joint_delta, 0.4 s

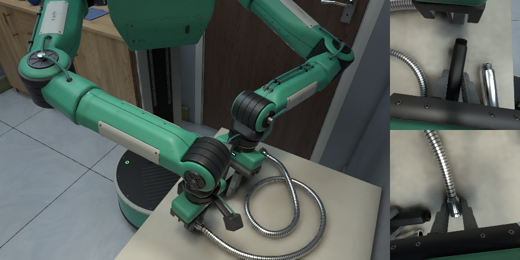R joints 80 9 -90 56 -95 90 14, 707 -44 16, -11 -6 -99, 55 -84 -1, 23. L joints 65 29 -74 94 68 -75 2, 636 51 15, 18 -29 -94, -86 -51 0, 23. Torso joints 640. Camera 1063 -138 605, -73 19 -66, 25 97 1

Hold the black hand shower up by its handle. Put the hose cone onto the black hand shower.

R495531570487575493452477 L501517530521531514568477
